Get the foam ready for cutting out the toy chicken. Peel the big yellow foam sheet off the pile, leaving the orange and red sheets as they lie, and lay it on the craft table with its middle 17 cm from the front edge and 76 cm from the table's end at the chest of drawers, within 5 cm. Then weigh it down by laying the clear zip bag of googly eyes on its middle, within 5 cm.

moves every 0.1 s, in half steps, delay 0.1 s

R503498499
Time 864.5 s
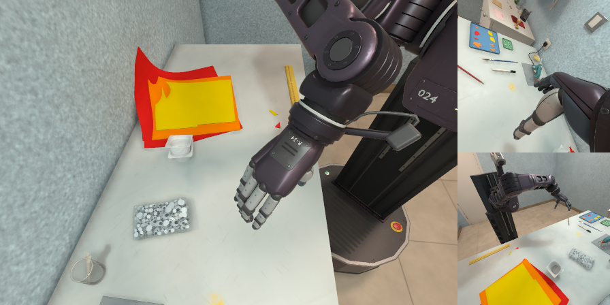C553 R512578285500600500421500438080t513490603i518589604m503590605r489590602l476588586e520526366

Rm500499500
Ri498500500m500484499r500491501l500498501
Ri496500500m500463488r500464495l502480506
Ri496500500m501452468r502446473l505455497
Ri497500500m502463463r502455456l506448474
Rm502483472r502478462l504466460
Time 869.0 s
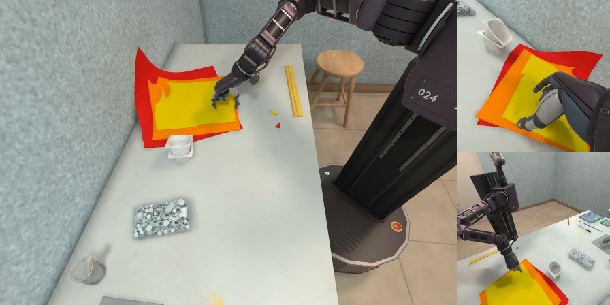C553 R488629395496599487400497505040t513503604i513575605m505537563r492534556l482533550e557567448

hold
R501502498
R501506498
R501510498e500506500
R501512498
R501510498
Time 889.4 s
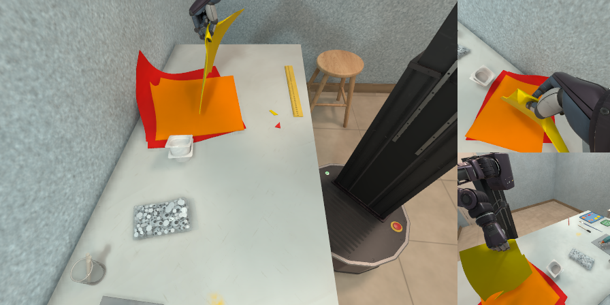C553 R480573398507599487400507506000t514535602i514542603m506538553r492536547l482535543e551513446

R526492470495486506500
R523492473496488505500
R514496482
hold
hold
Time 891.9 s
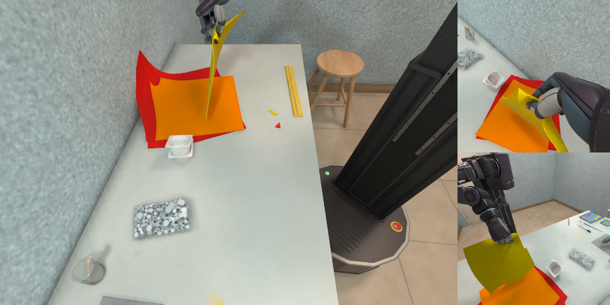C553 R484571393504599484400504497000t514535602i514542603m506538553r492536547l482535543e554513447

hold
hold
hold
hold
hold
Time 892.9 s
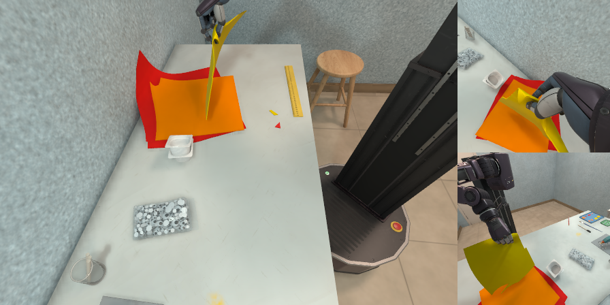C553 R484571393504599484400504497000t514535602i514542603m506538553r492536547l482535543e554513447

hold
hold
hold
hold
hold
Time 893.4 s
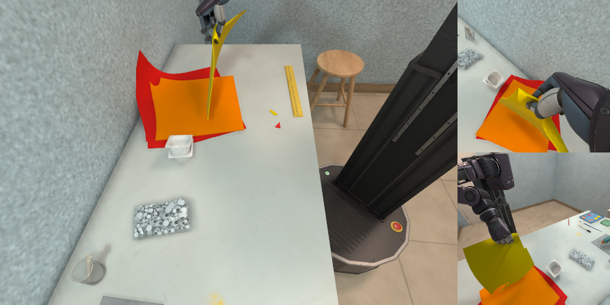C553 R484571393504599484400504497000t514535602i514542603m506538553r492536547l482535543e554513447

hold
hold
hold
hold
hold
hold
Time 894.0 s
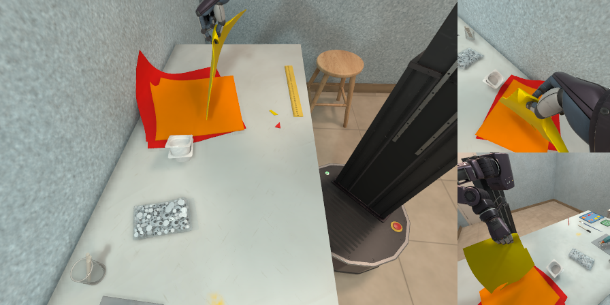C553 R484571393504599484400504497000t514535602i514542603m506538553r492536547l482535543e554513447

hold
hold
hold
hold
hold
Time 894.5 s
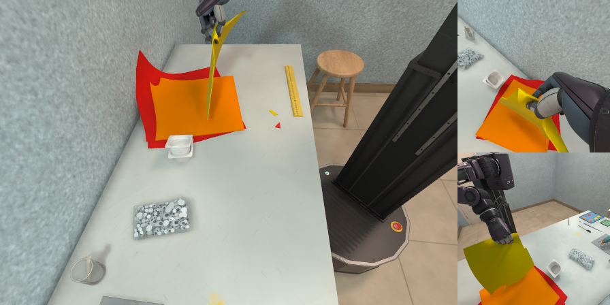C553 R484571393504599484400504497000t514535602i514542603m506538553r492536547l482535543e554513447

hold
hold
hold
hold
hold
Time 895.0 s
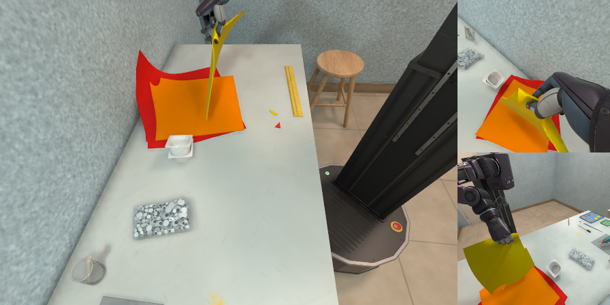C553 R484571393504599484400504497000t514535602i514542603m506538553r492536547l482535543e554513447

hold
hold
hold
hold
R514496473
R529494445498498499500
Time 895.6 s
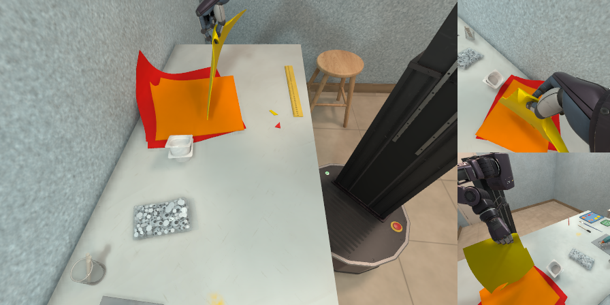C553 R484571393504599484400504497000t514535602i514542603m506538553r492536547l482535543e554513447

R544490417
R548490401498498499500
R546492391498498499500
R540498386496498498500
R528504383496496498500
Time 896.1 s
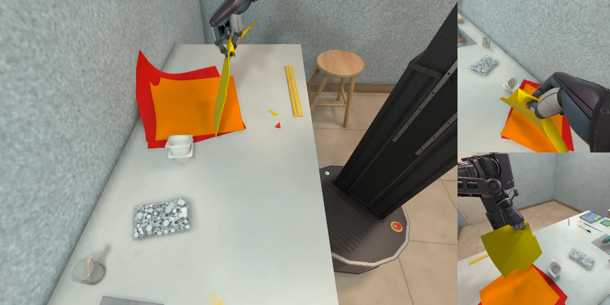C553 R496569368505598483400504495000t514535602i514542603m506538553r492536547l482535543e542511439

R519510379496496498500
R508516379496496498500
R505522382495498496500
R512532385e427490389
R527542391497498497500e440498384
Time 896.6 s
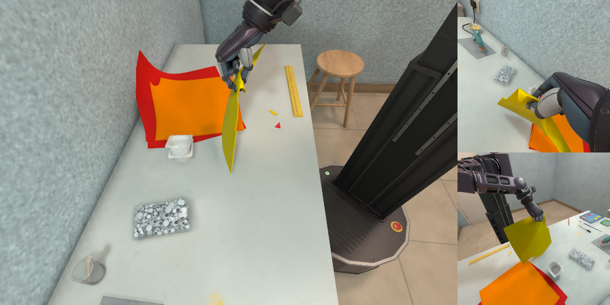C553 R498573342508598480400507493000t513535602i514542603m506538553r492536547l482535543e525510421

R543550403500498496500e453508389
R558558419504498491500
R572562436508498488500
R581568446508498488500
R582572453508498488500
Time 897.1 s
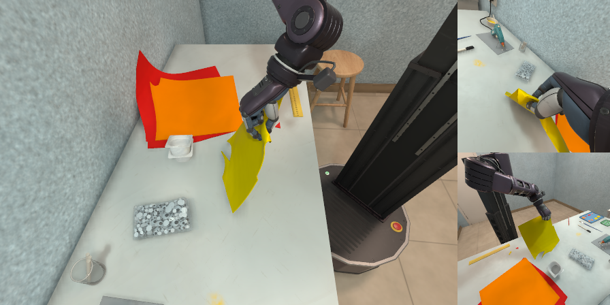C553 R511587322515597483401514492000t513536602i514542603m506538553r492536547l482535543e513513393

R578576458507498490500
R566574464507500490500
R557572471507500490500
R548572476507498490500e513544447
R543572478506498492500e516544450
